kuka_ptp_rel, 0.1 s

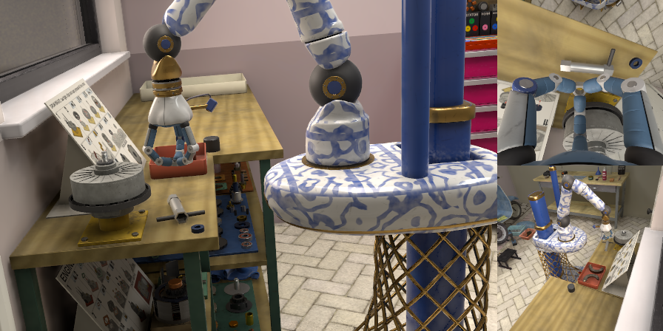R joints 15 13 25 124 -8 45 -63, 413 43 903, 0 -1 -100, 22 98 -1, 14, tips 0 -15 132, 12 7 132, -13 7 132. Torso joints 478. Camera 325 1209 1225, -5 -96 -28, -99 8 -7

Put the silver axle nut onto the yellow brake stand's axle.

PTP_REL {A1 0.71, A2 0.65, A3 1.86, A4 -2.61, A5 -0.75, A6 2.20, A7 -9.34}
GRIP(0.0)
